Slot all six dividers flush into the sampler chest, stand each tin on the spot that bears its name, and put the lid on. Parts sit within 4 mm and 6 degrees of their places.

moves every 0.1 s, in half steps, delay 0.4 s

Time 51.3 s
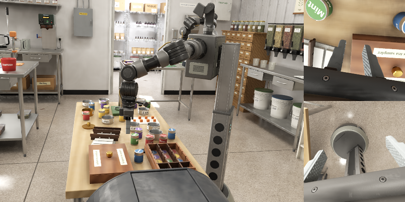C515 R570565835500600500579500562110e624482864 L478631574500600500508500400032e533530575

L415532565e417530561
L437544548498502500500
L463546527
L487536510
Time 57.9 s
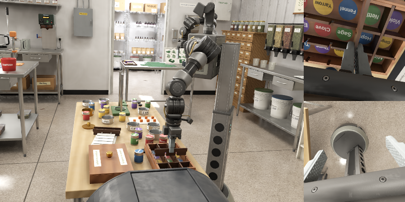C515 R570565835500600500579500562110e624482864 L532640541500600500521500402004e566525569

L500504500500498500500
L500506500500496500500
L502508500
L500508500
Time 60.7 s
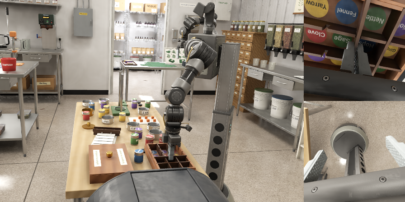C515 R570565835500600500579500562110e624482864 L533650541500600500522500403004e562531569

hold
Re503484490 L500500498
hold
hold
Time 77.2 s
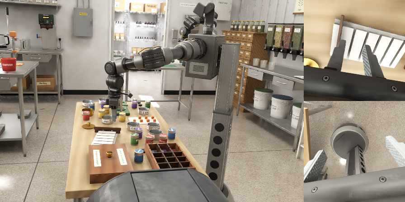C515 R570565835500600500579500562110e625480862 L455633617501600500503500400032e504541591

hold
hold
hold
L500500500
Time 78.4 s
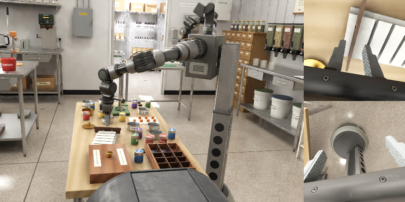C515 R570565835500600500579500562110e624480862 L447643624500600500501500400032e495547601

L500512500
L502510500
L500510500
L500510498
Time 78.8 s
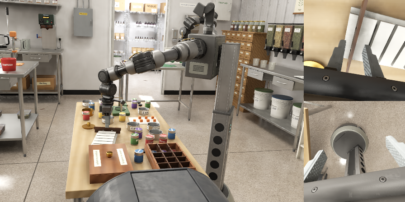C515 R570565835500600500579500562110e624480862 L447645624500600500501500400032e495548601

L500510500
L500510500
L500510500
L500510500
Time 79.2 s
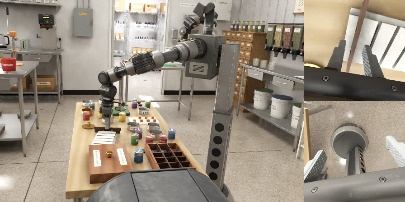C515 R570565835500600500579500562110e624480862 L447648624500600500501500400032e495549602

hold
hold
L500500500500500500468
hold
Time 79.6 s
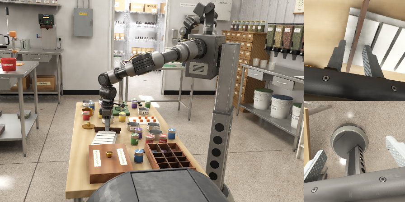C515 R570565835500600500579500562110e624480862 L447650624500600500501500400032e494550602

hold
hold
hold
hold
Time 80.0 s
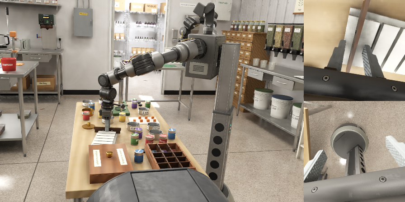C515 R570565835500600500579500562110e624480862 L447651624500600500501500400032e494550603

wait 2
L500476500
L502452500
L513426492
L528416480
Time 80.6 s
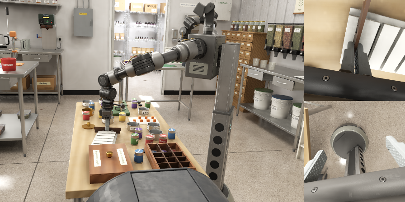C515 R570565835500600500579500562110e624480862 L447651624500600500501500400004e494550603

L554428461500498500500
L576454444
L589478435500496500500
L592492432502494500500
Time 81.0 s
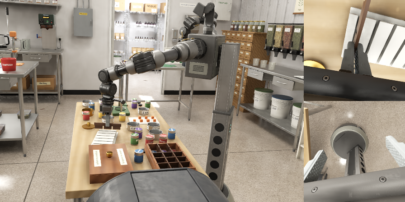C515 R570565836500600500579500562110e624480862 L448640623500600500501500400004e498544597

L594498432502492498500
L592500432500492498500
L593500434500492500500
L594500432500492500500e590464463
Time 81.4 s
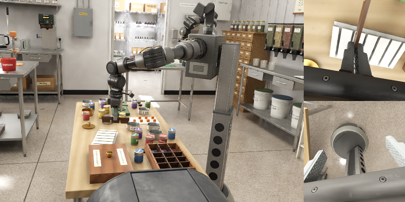C515 R570565835500600500579500562110e624480862 L461631614499600500503500400004e510539587

L594498432500492500500e589468471
L592500432500490500500e592468475
L593500434502492500500
L593500434502492500500
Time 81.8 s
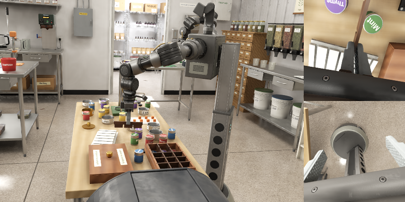C515 R570565835500600500579500562110e624480862 L480631600500600500509500400004e528532576

L593500434500492500500
L592504432498494500500
L589516435500494500500e566482500
L577528442e550498500
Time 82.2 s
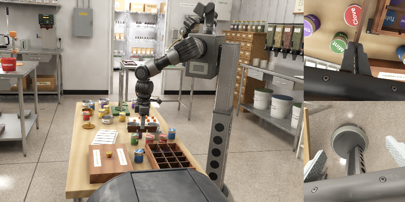C515 R570565835500600500579500562110e624480863 L500631585500600500515500401004e547525571

L553538459
L530540478
L509528493
hold
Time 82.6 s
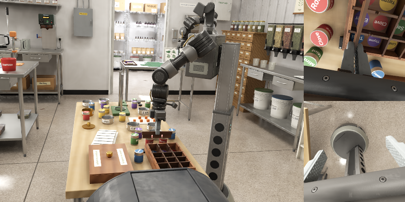C515 R570565835500600500579500562110e625481862 L521634570500600500520500402004e565519570

hold
L502498500
hold
L500500500500498500500
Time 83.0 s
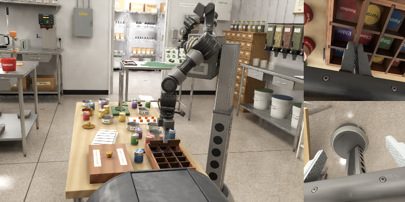C515 R570565835500600500579500562110e625480862 L527640566500600501520501402004e565521570

L498502500500496500500
L498506500
L500508500
L500510502
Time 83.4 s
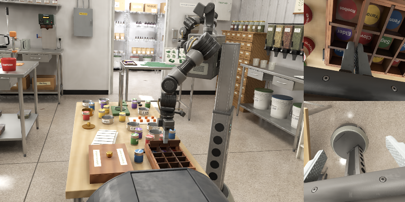C515 R570565835500600500579500562110e624480862 L527640566500600500520500402004e565521570

L500508500
L500508500
L500510500
L500512500
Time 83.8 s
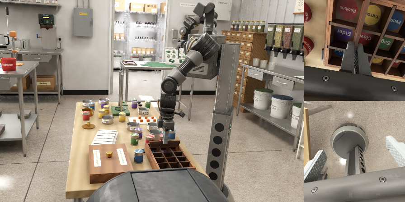C515 R570565835500600500579500562110e624480862 L527641566500600500522500402004e564522570

L500510500
L500510498
L500510498
L502510500
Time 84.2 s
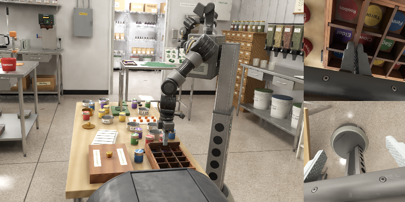C515 R570565835500600500579500562110e624480862 L527643566500600500522500402004e563523569

L502508502
L500506502
L498506502
L499506504
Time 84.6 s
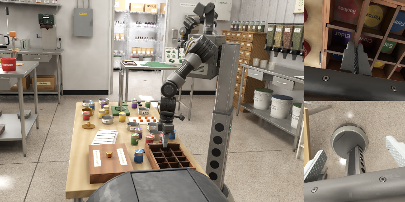C515 R570565835500600500579500562110e624480862 L527646566500600500522500402004e562525569

L499504504500498502500
L499504504
L500502500
L500506500
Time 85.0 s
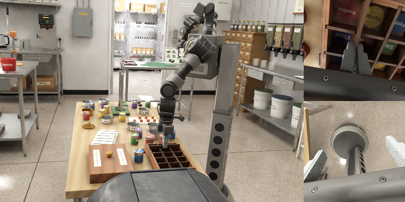C515 R570565836500600500579500562110e624480862 L527646566501600500522500402004e561525569

L500508498
L500510498
L502512498
L502512500
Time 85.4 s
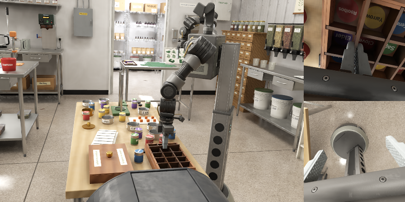C515 R570565835500600500579500562110e624480862 L527647566500600500522500403004e561525569

L500512500
L500512500
hold
hold
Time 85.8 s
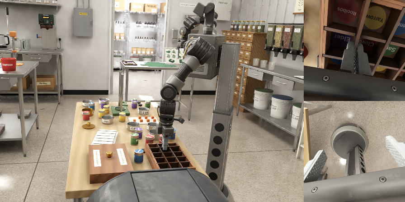C515 R570565835500600500579500562110e624480862 L527649566500600500523500403004e560527569

L498502500
hold
hold
L500502500
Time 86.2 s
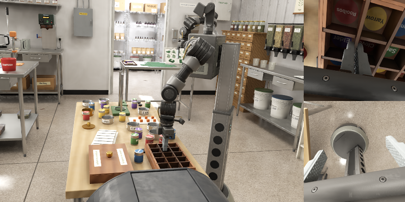C515 R570565836500600500579500562110e624480862 L527650566499600500523500403004e559527569

hold
L500502500500500500500
L500504500500500498500
L500506502
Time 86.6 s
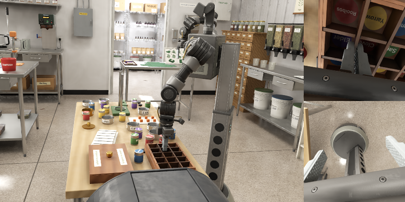C515 R570565835500600500579500562110e624480862 L527650566499600500523500403004e559527569

L500508502
L500510502
L500512500
L500502498500500500500
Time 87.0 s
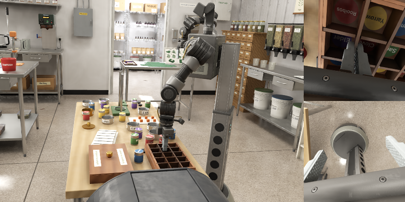C515 R570565836500600500579500562110e624480862 L527650566499600500523500403004e559527569

L500502500
hold
hold
hold
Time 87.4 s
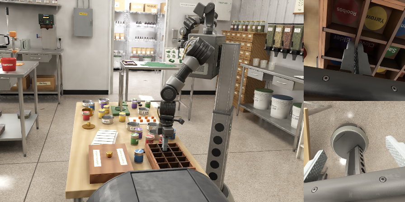C515 R570565836500600500579500562110e624480862 L527650566500600499523499403004e559527569

hold
L500502500502500500500
L500504502
L500506502
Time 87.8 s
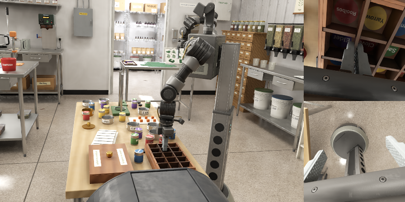C515 R570565836500600500579500562110e624480862 L527650566500600499523499403004e559527569

L500510502
hold
L500502498500500500500
L500502500
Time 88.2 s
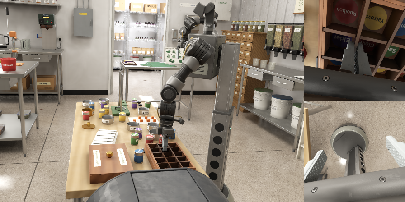C515 R570565836500600500579500562110e624480862 L527650566499600500523500403004e559527569

hold
hold
hold
hold
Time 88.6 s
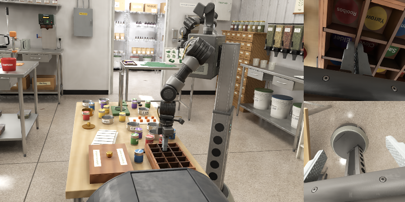C515 R570565836500600500579500562110e624480862 L527650566500600499523499403004e559527569

L498488502502500500500
L498476502
L500468500
L500464500
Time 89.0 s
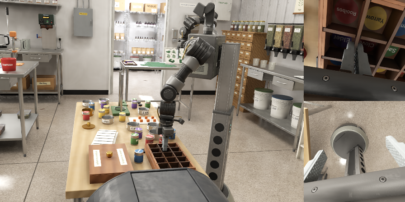C515 R570565836500600500579500562110e624480862 L527650566500600499523499403004e559527569

L500464500
L502468500
L500478500500498500500
L500488500
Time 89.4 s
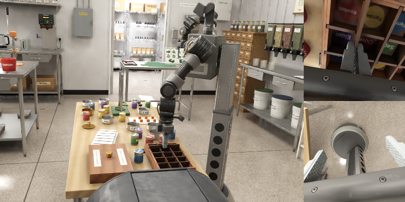C515 R570565835500600500579500562110e624480862 L526645566500600500523500403004e561525569

L500494500500498500500
L500498500500498500500
hold
hold
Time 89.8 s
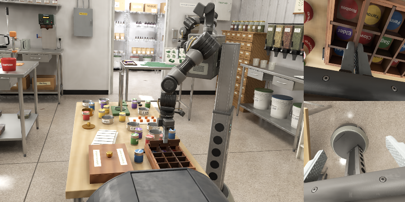C515 R570565835500600500579500562110e624480862 L526639566500600500523500403004e564521570

hold
L500502500500502500500
L500506500
L500508500500502500500
L500510500
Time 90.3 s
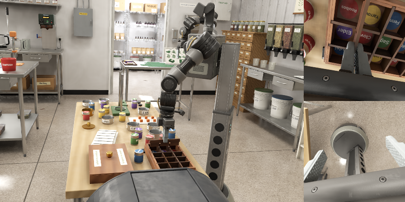C515 R570565835500600500579500562110e624480862 L526639566500600500524500403004e565520570

L500510500
L500510500
L500510500
L500510500
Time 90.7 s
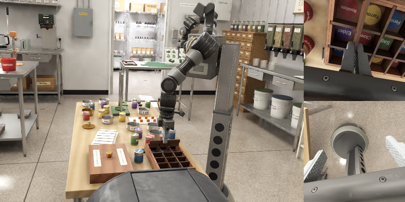C515 R570565835500600500579500562110e624480862 L526641566500600500523500403004e564521570

L500510500
L500510500
L500510498
L500510498
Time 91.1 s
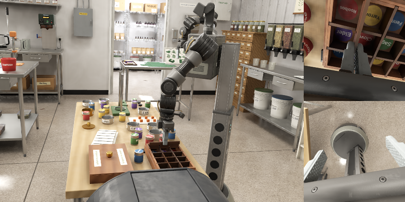C515 R570565835500600500579500562110e624480862 L526643566500600500523500403004e563522570

L500510500
L500510500
L500508500
L500506500
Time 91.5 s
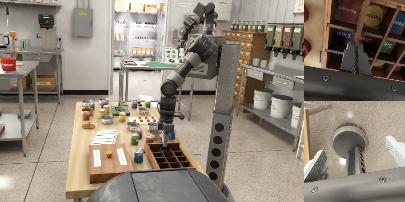C515 R570565835500600500579500562110e624480862 L526645566500600500523500403004e561523569

L500506502
L499506504
hold
hold
